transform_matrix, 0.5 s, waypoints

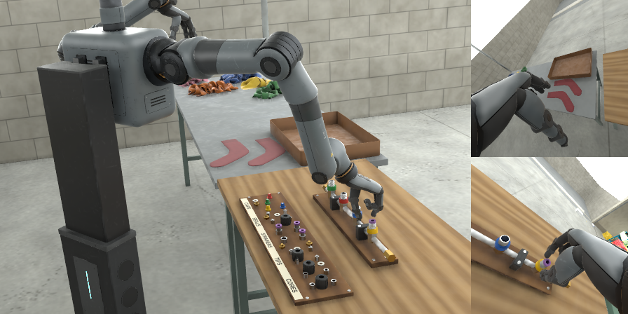R 354 -610 108, -2 -3 -100, 69 -73 1, 15, tips 17 24 124, 25 68 125, 6 44 74, -13 40 67. L 561 229 530, 0 0 -100, -100 0 0, 96, tips 17 13 122, 29 -106 123, 6 -107 125, -18 -107 121. Base. Camera -1036 -1279 841, 73 59 -34, 61 -79 -7
right matrix: 0.728 0.685 -0.016 0.354 0.685 -0.728 -0.032 -0.610 -0.034 0.013 -0.999 0.108; gripper: 0.015; thumb: 0.017 0.024 0.124; index: 0.025 0.068 0.125; middle: 0.006 0.044 0.074; ring: -0.013 0.040 0.067
left matrix: 0.000 -1.000 -0.001 0.561 -1.000 0.000 0.001 0.229 -0.001 0.001 -1.000 0.530; gripper: 0.096; thumb: 0.017 0.013 0.122; index: 0.029 -0.106 0.123; middle: 0.006 -0.107 0.125; ring: -0.018 -0.107 0.121
base: 0.000 0.000 0.000

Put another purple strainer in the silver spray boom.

right matrix: 0.608 0.794 -0.002 0.321 0.793 -0.608 -0.022 -0.484 -0.019 0.012 -1.000 0.082; thumb: 0.016 0.024 0.124; index: 0.026 0.069 0.125; middle: 0.006 0.044 0.075; ring: -0.013 0.040 0.066
left matrix: 0.001 -1.000 -0.001 0.560 -1.000 -0.001 0.000 0.230 0.000 0.001 -1.000 0.530
base: 0.000 0.000 -0.001
